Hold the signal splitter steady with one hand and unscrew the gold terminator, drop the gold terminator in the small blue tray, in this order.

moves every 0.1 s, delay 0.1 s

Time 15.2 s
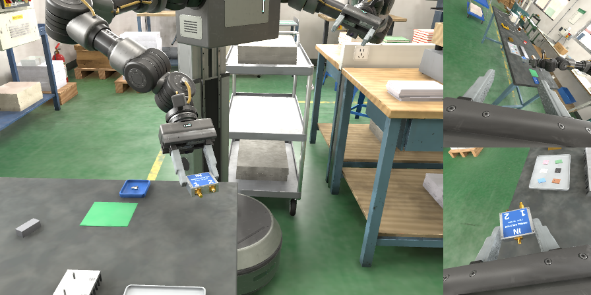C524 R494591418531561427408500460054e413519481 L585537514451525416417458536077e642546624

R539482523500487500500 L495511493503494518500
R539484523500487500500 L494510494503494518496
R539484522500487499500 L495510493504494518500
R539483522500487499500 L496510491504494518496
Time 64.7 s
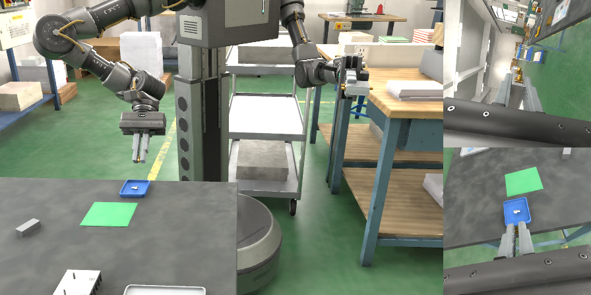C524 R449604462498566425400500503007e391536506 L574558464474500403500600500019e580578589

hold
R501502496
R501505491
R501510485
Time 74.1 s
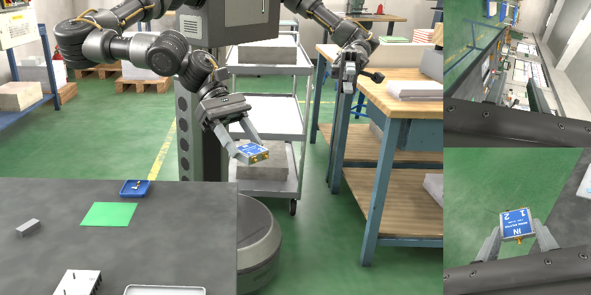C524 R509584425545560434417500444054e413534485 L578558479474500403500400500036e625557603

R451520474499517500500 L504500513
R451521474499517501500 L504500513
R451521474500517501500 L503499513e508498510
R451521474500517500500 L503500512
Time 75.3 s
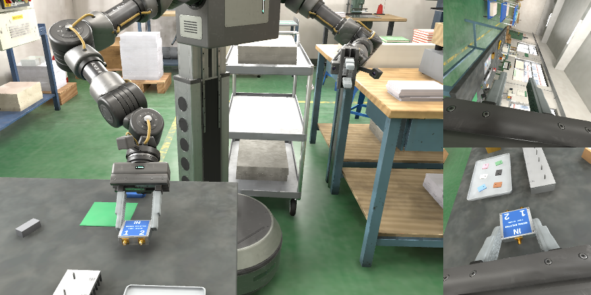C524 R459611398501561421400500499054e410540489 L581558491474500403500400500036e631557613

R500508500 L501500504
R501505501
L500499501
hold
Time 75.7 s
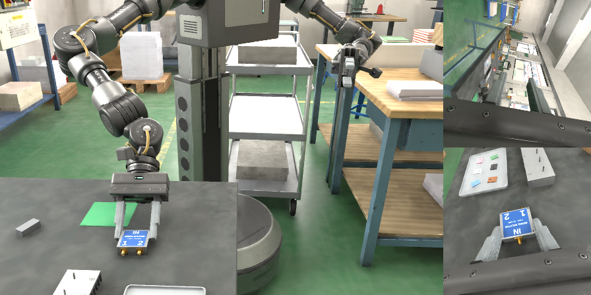C524 R459614398501560420400500499054e411542489 L581558493474500403500400500036e632557614

hold
hold
R500501500500500500522
hold
R500500500
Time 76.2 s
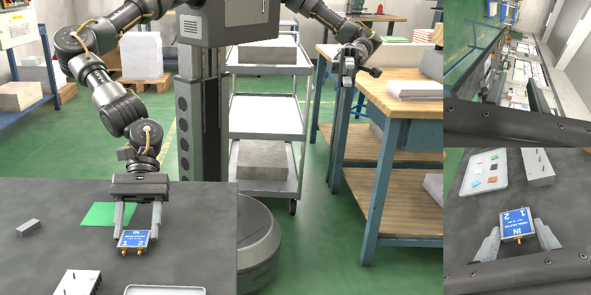C524 R459614398501560420400500499073e411542490 L581558493474500403500400500036e632557614

hold
R500498501 L500500501
R500496504
R500493508500500500504
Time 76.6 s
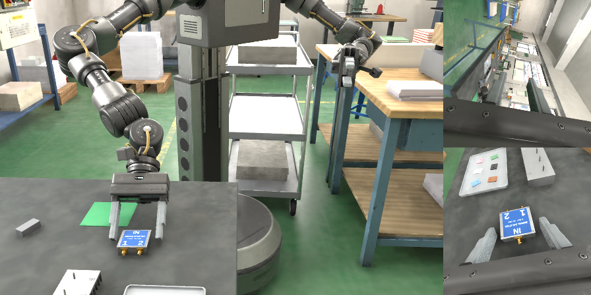C524 R459614399501560420400500499076e410542490 L581558493474500403500400500036e632557615

R500489512
R500483517500500500510
R500476521
R500470524500500500504
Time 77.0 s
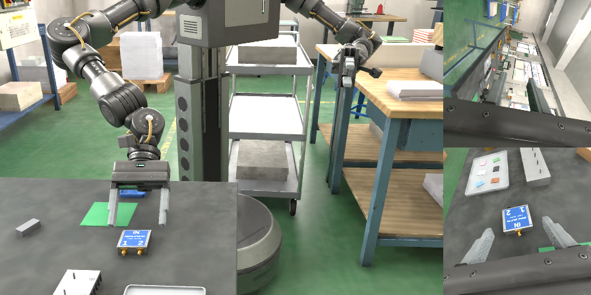C524 R459607405501560420400500499086e406535490 L581558493474500403500400500036e632557615

R500466525
R500466524
R500471520
R500477515
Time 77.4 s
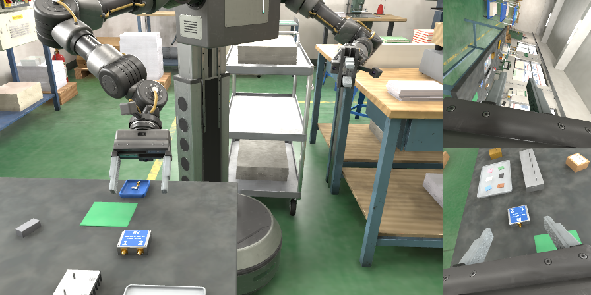C524 R459594415501560420400500499090e400521491 L581558493474500403500400500036e632557615

R500484510
R500491506
R499496502
hold
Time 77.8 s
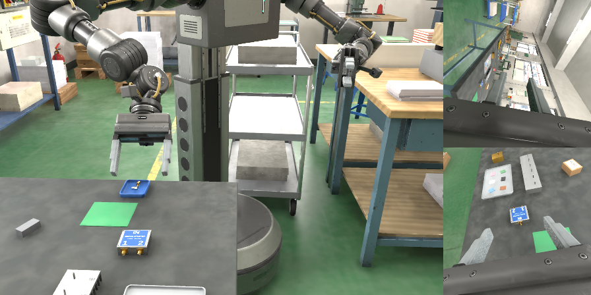C524 R459589418501560420400500499090e399517491 L581558493474500403500400500036e632557615

R500500500
hold
hold
hold
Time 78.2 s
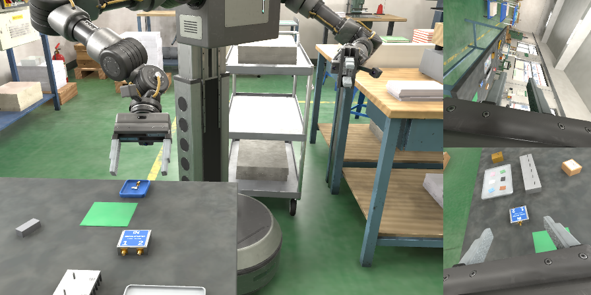C524 R459589418501560420400500499090e399517491 L581558493474500403500400500036e632557615

hold
hold
hold
hold
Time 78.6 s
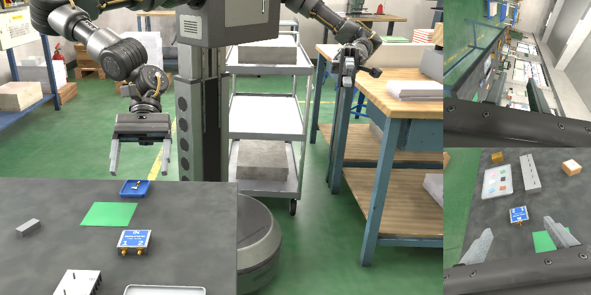C524 R459589418501560420400500499090e399517491 L581558493474500403500400500036e632557615

done
